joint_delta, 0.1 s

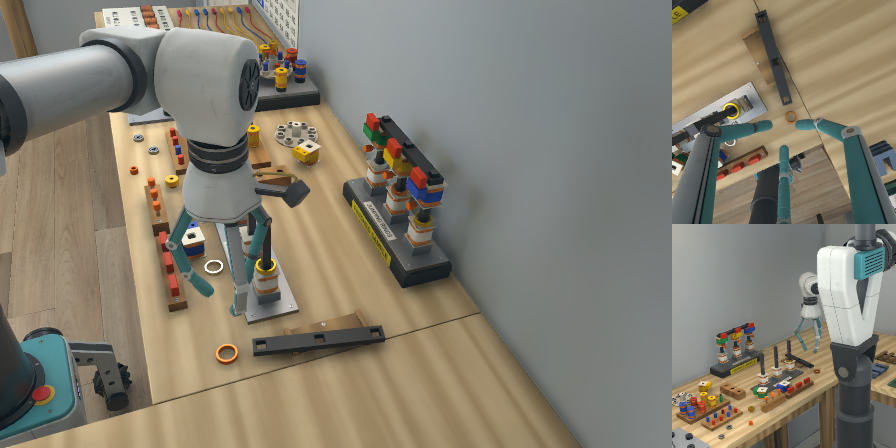R joints 44 77 -70 125 67 -75 -158, 408 -379 114, 0 0 -100, -89 -45 0, 41, tips 0 -27 199, 23 13 199, -23 14 199. Torso joints 498. Base. Camera 285 -829 630, 39 65 -65, 89 -45 8

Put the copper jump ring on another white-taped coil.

R450487471458445565484499i500500500m499500500 B500500500
